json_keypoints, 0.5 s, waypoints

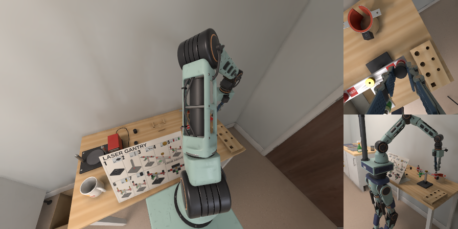R 412 -388 241, 12 -3 -99, -26 -96 0, 27. Base. Camera -5 104 785, 65 -27 -71, -38 -93 0
{"arm": {"points": [398.1, -384.3, 360.5, 418.3, -364.8, 241.5, 405.9, -410.3, 241.2]}, "base": [0.0, 0.0, 0.000]}

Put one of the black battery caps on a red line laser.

{"arm": {"points": [393.0, -383.1, 355.7, 414.7, -377.9, 237.4, 409.5, -397.2, 237.3]}, "base": [-0.1, -0.3, 0.000]}
